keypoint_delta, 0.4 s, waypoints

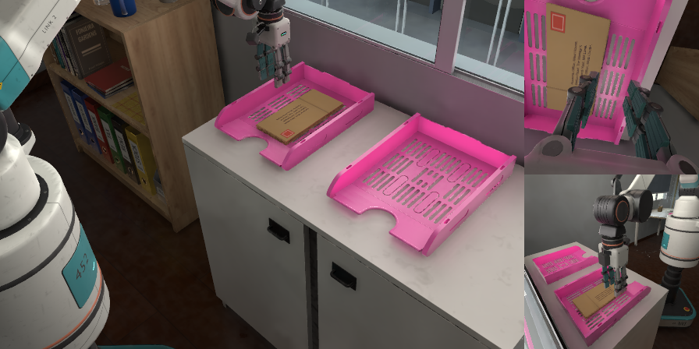R -29 777 1266, -1 100 0, -69 -1 72, 46. Camera 894, -5 66 75, 100 8 0

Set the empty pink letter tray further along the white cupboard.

R595498393502499500502500500
